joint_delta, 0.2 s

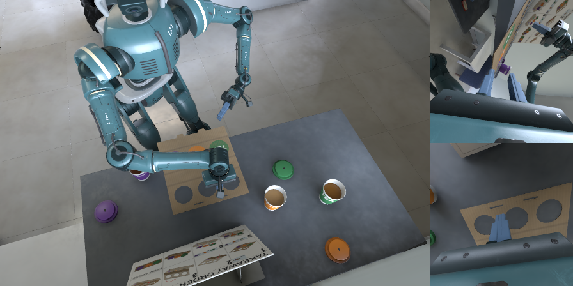R joints 74 26 -79 73 -109 89 -104, 564 -158 74, 6 -5 -100, -51 -86 1, 0. L joints 14 63 -58 111 -25 31 -15, 326 105 37, 19 -96 -20, 25 -14 96, 30. Torso joints 387. Base. Camera 817 -442 1080, -34 36 -87, 73 69 0

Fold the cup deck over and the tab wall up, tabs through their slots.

R512453508363527492407500 L421390580375537607302500 B500500500
